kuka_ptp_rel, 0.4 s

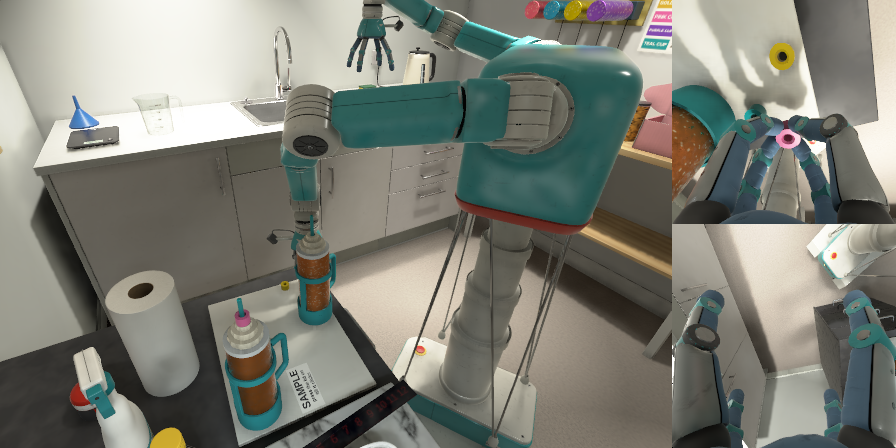R joints 93 45 -52 75 95 -115 -37, 512 -198 502, 0 0 -100, 0 100 0, 126, tips 0 -73 123, 72 0 123, 0 72 123, -72 0 123. L joints 82 42 -124 86 -87 43 51, 438 286 54, -5 10 -99, 99 -13 -6, 14, tips 0 15 122, 10 0 122, 0 -13 123, -19 0 123. Torso joints 488. Base. Camera 3 889 662, 43 -74 -53, -87 -50 0

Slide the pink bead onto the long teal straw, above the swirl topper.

R: PTP_REL {A1 0.30, A2 -0.03, A3 0.04, A4 -0.31, A5 0.07, A6 -0.22, A7 -0.12}
L: PTP_REL {A1 12.00, A2 9.41, A3 0.15, A4 12.86, A5 3.95, A6 5.99, A7 -0.16}
L: GRIP(0.3)
L: SET_ring({ring_x -0.1, ring_y 0.0, ring_z 1.0})
SET_torso({t1 -2.4})
